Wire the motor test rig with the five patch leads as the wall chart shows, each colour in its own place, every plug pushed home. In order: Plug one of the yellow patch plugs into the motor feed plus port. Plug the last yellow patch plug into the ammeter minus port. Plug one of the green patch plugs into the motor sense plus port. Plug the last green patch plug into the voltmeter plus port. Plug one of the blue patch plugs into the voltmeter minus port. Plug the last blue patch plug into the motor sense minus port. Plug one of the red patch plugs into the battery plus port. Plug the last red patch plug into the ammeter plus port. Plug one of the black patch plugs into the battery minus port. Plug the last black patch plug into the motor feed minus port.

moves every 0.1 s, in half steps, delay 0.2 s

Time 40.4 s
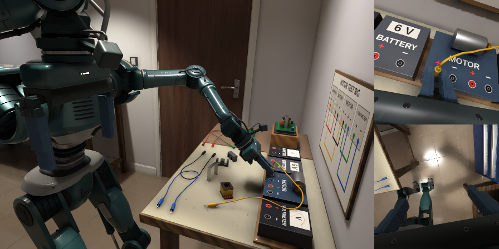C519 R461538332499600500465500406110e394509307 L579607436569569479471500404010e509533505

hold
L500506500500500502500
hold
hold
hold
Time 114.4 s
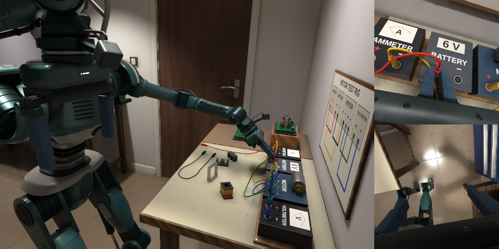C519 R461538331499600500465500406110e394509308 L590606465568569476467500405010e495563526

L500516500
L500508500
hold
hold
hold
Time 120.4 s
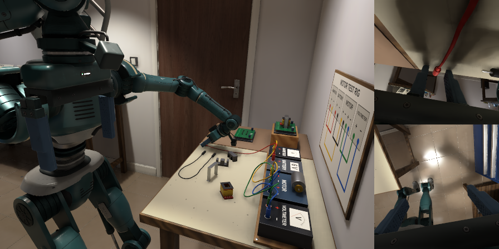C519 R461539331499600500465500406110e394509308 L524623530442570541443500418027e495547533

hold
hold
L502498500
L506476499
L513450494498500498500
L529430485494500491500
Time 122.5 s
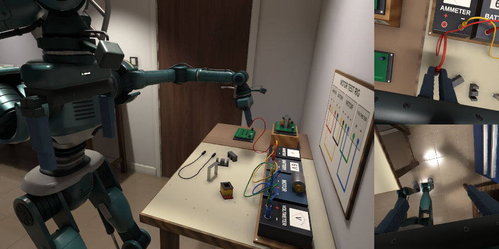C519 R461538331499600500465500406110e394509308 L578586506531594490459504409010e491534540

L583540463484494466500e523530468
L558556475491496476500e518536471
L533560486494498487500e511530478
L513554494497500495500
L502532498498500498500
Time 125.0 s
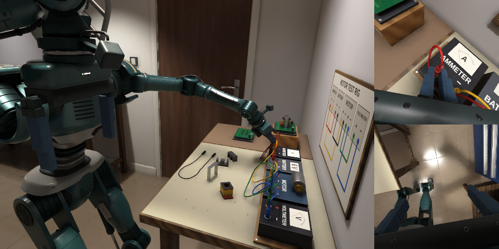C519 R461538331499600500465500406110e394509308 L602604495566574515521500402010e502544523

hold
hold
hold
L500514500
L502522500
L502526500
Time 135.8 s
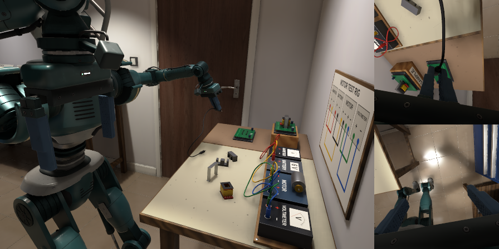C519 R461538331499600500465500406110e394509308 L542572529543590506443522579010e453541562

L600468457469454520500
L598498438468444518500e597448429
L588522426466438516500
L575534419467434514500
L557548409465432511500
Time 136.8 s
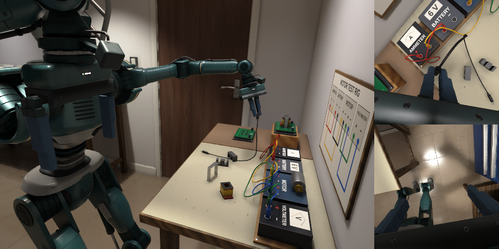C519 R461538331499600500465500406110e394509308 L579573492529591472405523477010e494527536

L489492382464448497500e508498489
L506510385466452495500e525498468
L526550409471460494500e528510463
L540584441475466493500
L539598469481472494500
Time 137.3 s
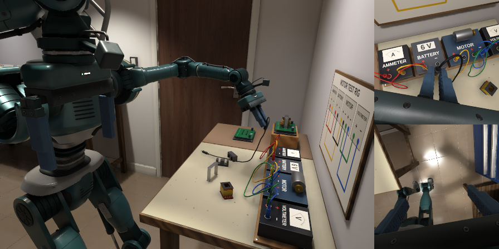C519 R461539331499600500465500406110e394509308 L578573459548579461430509429010e496526533

L527594485487480495500
L515580497493490496500
L506564501496496497500
L502540502
hold
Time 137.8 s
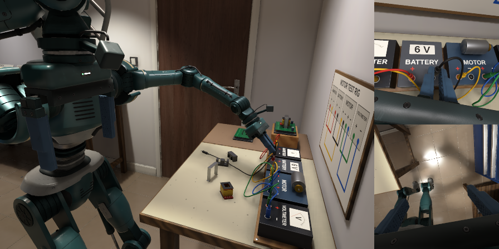C519 R461538331499600500465500406110e394509308 L586596453558571461444500417010e502534525

L500502500500500500500
hold
hold
L498508502
L498518502e500500498
L498518502
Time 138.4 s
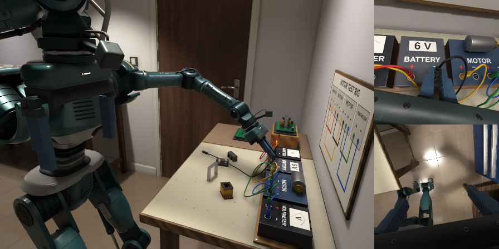C519 R461539331499600500465500406110e394509308 L586600453559571461445500417010e502537524

L500512500500500498500
L500510500
L500508500
L500508500
L500510502
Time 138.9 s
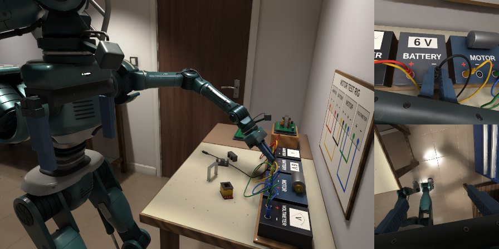C519 R461539331499600500465500406110e394509308 L586604453559570461445501417010e503538523

hold
hold
L500514500
L500522500
L500526500
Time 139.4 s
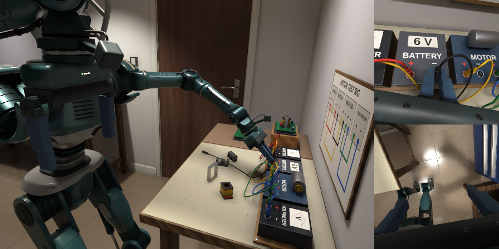C519 R461539331499600500465500406110e394509308 L586604453560570461445501417010e502538523

L500526500500500502500
L500528500
hold
L500514500
L500506502
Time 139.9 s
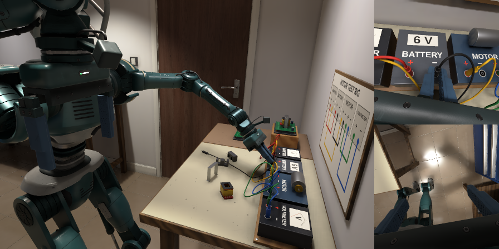C519 R461538331499600500465500406110e394509308 L586607453560569460445500417010e503540523

hold
hold
hold
L500500500
L500498500
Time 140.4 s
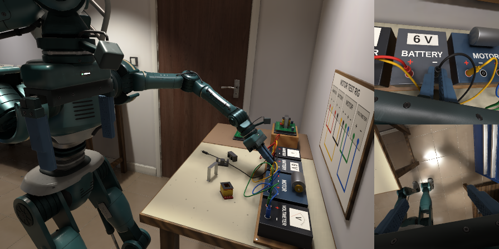C519 R461539331499600500465500406110e394509308 L586607453560570460445500417010e503540523

L500496500
L500496500500500500512
hold
hold
hold
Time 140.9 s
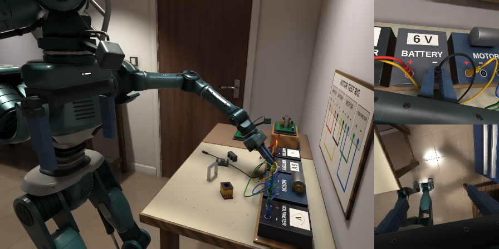C519 R461539331499600500465500406110e394509308 L586607453559570460445500417015e503540523

hold
hold
L479474514
L457448530502500502508
L440436545512502513500
L428438553522504525500e466450546
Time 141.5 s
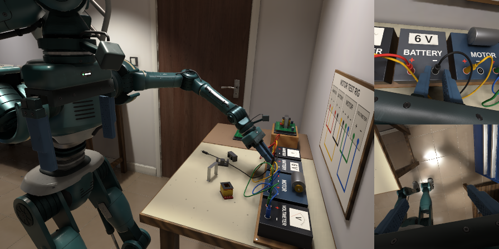C519 R462539331499600500465500406110e394509308 L583603455559570461445500417022e501539525

L428452555530506534500
L432470554535506541500
L437486551536506544500
L441494550536506544500
L446498546536506544500
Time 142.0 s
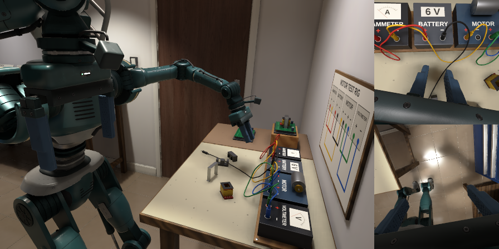C519 R461538331499600500465500406110e394509308 L565590469536591478441504419030e494528536

L448502545536506544500
L451508543536506544500e524484460
L453512544536508544500e525490458
L453516542537508542500e525498456
L453520542537506542500e525504454
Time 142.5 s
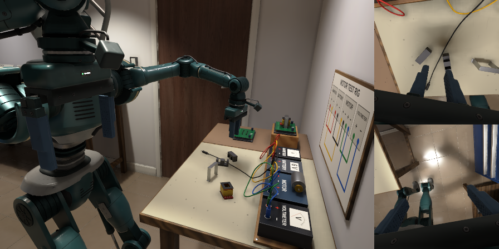C519 R461538331499600500465500406110e394509308 L551591482497600509435505424030e498524529

L453526544537504542500
L452534546535506541500
L453544544531506537500
L458552539526504532500
L472552527518502522500
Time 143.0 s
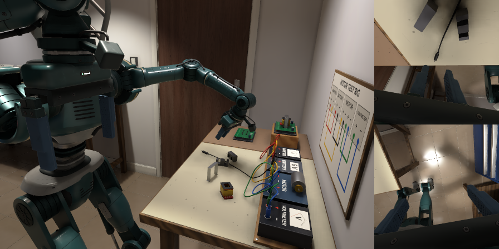C519 R461539331499600500465500406110e394509308 L537598493461583541429502430030e505527518

L485546515510502512500
L493528507
L498510502502502500500
hold
hold
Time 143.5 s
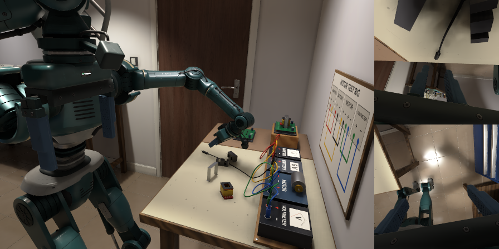C519 R461539331499600500465500406110e394509308 L532609499451571551428500431030e507535512

L492508509
L482518519e494498519
L475526526e493502523
L474532528500502500500e491504523
L477536526
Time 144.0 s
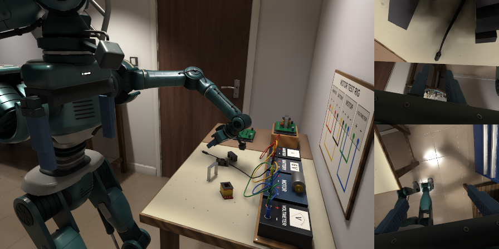C519 R461538331499600500465500406110e394509307 L529612501452571552427500432030e507535514

L482534521500502500500
L489534512
L495528507
L498522502
L498514500
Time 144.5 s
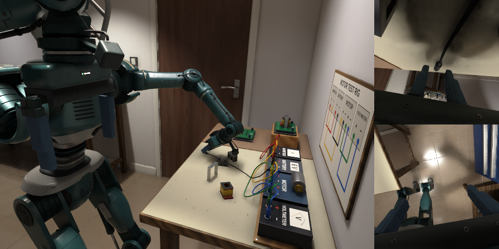C519 R461538331499600500465500406110e394509308 L524621507452570553426500433030e505538518

L500506500
L500506500
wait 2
L500504500
L500504500498500500470
L500502500
hold
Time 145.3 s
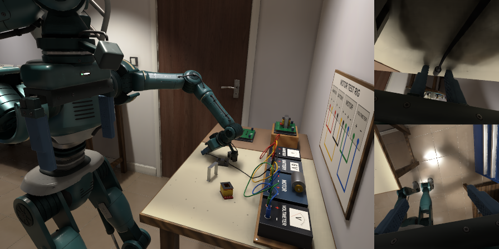C519 R461539331499600500465500406110e394509308 L524623507452570553426500433030e505540518

hold
hold
hold
L498498500
L501476494
L509448485498500498500
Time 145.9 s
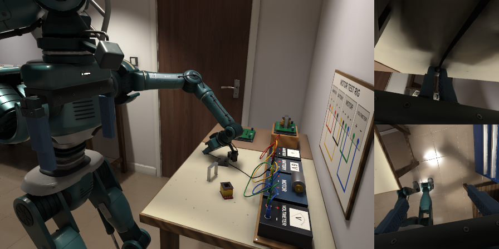C519 R461539331499600500465500406110e394509308 L524623507453571553426500433010e505540518

L521428465494498491500
L531422445487494481500e497452504
L541424427481492472500
L545430415474490464500
L548442414471488460500
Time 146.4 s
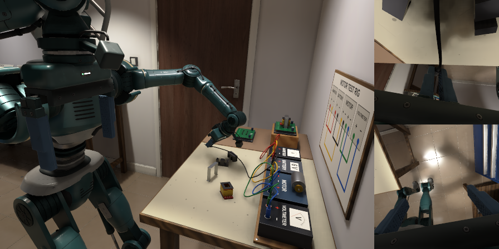C519 R461539331499600500465500406110e394509308 L528609500457577548427502431010e504532520

L547454416470486457500
L546462419470486455500
L546468423468488455500e491482513
L548472424468488455500e492482511
L548474422470488455500
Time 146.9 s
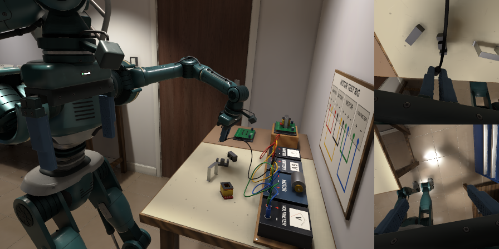C519 R461538331499600500465500406110e394509308 L541594477487597522438509422010e502524522

L548478420470488455500
L551482418468488455500
L555486415468488455500
L562490410470488455500
L570502406472488458500e524514450
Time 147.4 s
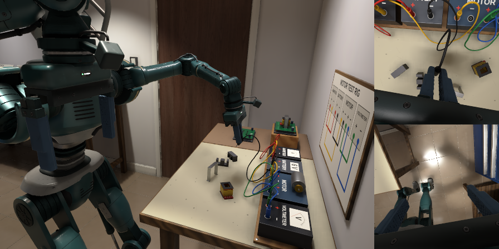C519 R461539331499600500465500406110e394509308 L555587455528596494452509413010e502521522

L572516404473490460500e526520440
L560540422478494469500
L545558448486496479500
L527560475493496486500
L512554490
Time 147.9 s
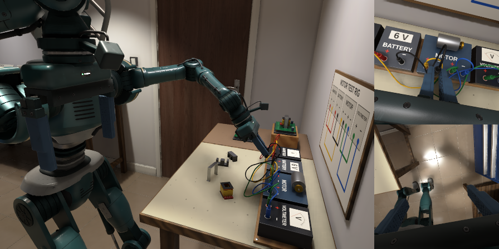C519 R461539331499600500465500406110e394509308 L572589431561576477463501407010e508527509

L504534499498500498500
hold
hold
hold
hold
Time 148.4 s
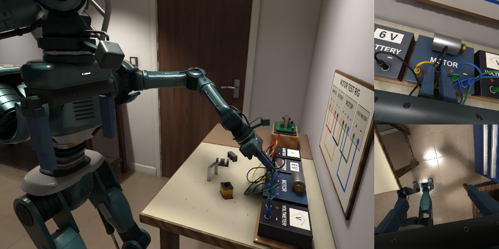C519 R461539331499600500465500406110e394509308 L576599427566570475464500407010e509535505

L500512502
L497522504
L498520502
L500512500
L500508500500500498500e500500498
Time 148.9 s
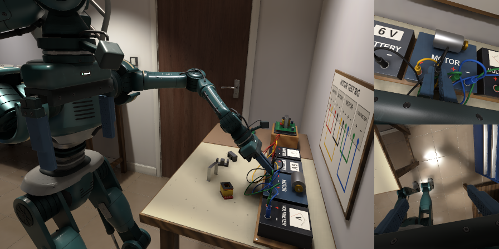C519 R461539331499600500465500406110e394509308 L576602428566571475464500407010e509536505

L500508500e501500496
L500510500e501502496
L500512502
hold
hold
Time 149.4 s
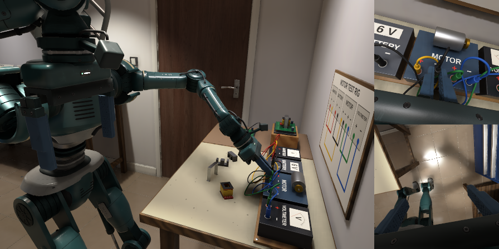C519 R461538331499600500465500406110e394509308 L576604428567570475464500407010e509537504

hold
L502516500
L502522500
L502526500
L502528500
L500530500
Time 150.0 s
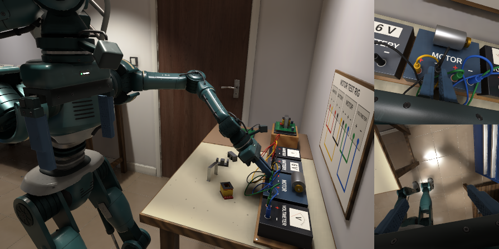C519 R461538331499600500465500406110e394509308 L576605427568569474464500407010e509538504

L500528502501500504500
L500514502
L500508502
hold
L500506500
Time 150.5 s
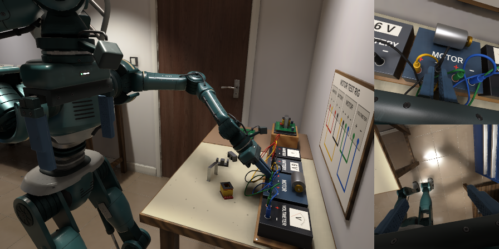C519 R461539331499600500465500406110e394509307 L576607427568569474464500407010e509539504

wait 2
L500502500
L500498500
L500496500
L500496500500500500512
hold
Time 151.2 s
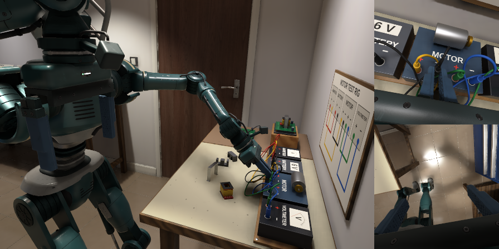C519 R461539331499600500465500406110e394509308 L576607427567570475464500407010e509538504

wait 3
L500500500
hold
hold
L482480507
L465458513500500500538
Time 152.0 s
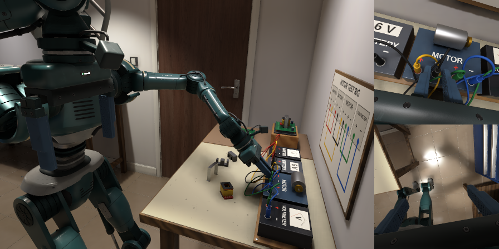C519 R461538331499600500465500406110e394509308 L576606427567570475464500407022e509538504

Re500502500 L456438518e490460539
L451428519
L456424516
L465426513
L473434511
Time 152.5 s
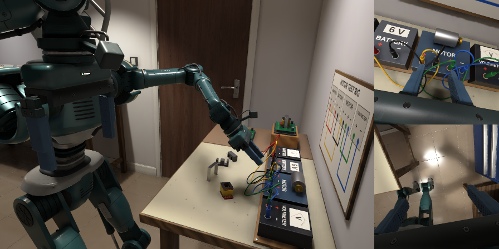C519 R461539331499600500465500406110e394509308 L565592431567570474464500407049e507531513

L482446507e489468514
L491470502e495480505
hold
hold
hold
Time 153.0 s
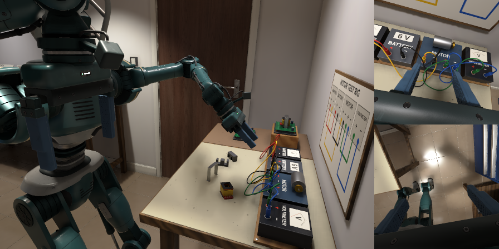C519 R461538331499600500465500406110e394509308 L560578433567570474464500407060e504523518

L500500500
hold
hold
hold
hold
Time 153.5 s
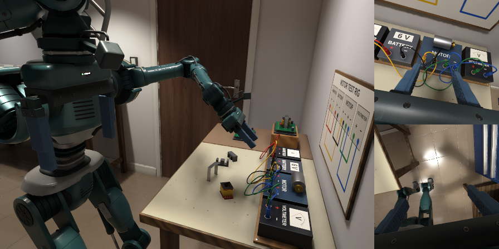C519 R461539331499600500465500406110e394509307 L560578433567570475464500407060e504524518

hold
hold
hold
hold
hold
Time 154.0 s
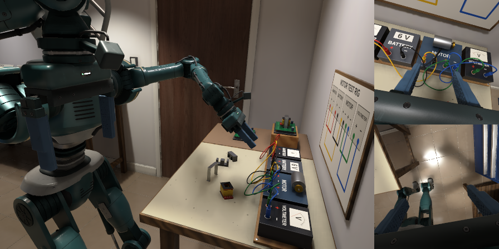C519 R461539331499600500465500406110e394509307 L560578433567570475464500407060e504523518

done
